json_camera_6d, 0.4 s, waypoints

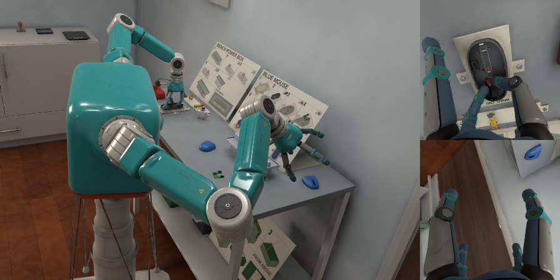R 268 45 1067, 69 55 46, 56 -82 14, 126, tips 0 -73 123, 72 0 123, 0 72 123, -72 0 123. L -172 -179 1886, -10 86 51, -86 -33 39, 11, tips 0 12 123, 93 0 111, 0 -12 123, -93 0 111. Base. Camera 795, 10 -87 -48
{"right": {"position": [0.268, 0.045, 1.067], "rotation": [-0.456, -0.160, 0.875, 0.558, -0.818, 0.142], "gripper": 0.126, "thumb": [0.000, -0.073, 0.123], "index": [0.072, 0.000, 0.123], "middle": [0.000, 0.072, 0.123], "ring": [-0.072, 0.000, 0.123]}, "left": {"position": [-0.172, -0.179, 1.886], "rotation": [-0.497, 0.398, -0.771, -0.862, -0.329, 0.385], "gripper": 0.011, "thumb": [0.000, 0.012, 0.123], "index": [0.093, 0.000, 0.111], "middle": [0.000, -0.012, 0.123], "ring": [-0.093, 0.000, 0.111]}, "base": [0.000, 0.000, 0.000]}

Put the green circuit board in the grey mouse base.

{"right": {"position": [0.268, 0.045, 1.067], "rotation": [-0.457, -0.160, 0.875, 0.558, -0.817, 0.142], "gripper": 0.126, "thumb": [0.000, -0.073, 0.123], "index": [0.072, 0.000, 0.123], "middle": [0.000, 0.072, 0.123], "ring": [-0.072, 0.000, 0.123]}, "left": {"position": [-0.171, -0.182, 1.883], "rotation": [-0.497, 0.398, -0.771, -0.862, -0.329, 0.385], "gripper": 0.011, "thumb": [0.000, 0.012, 0.123], "index": [0.096, 0.000, 0.109], "middle": [0.000, -0.012, 0.123], "ring": [-0.096, 0.000, 0.108]}, "base": [0.000, 0.000, 0.000]}
